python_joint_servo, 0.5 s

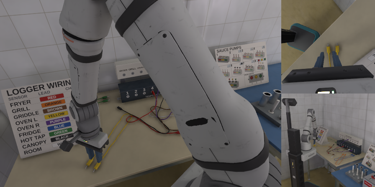R joints -19 30 128 18 25 -116, 432 160 60, -7 12 -99, 89 46 0, 27. Torso joints 561. Base. Camera 70 199 568, 65 -49 -58, -63 -78 -5
arm.servo_j([-0.331, 0.523, 2.226, 0.322, 0.438, -2.016])
arm.gripper.move(0.027)
torso.move(0.561)
base.move(0.000, 0.000, 0.000)

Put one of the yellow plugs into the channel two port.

arm.servo_j([-0.332, 0.552, 2.219, 0.340, 0.422, -2.032])
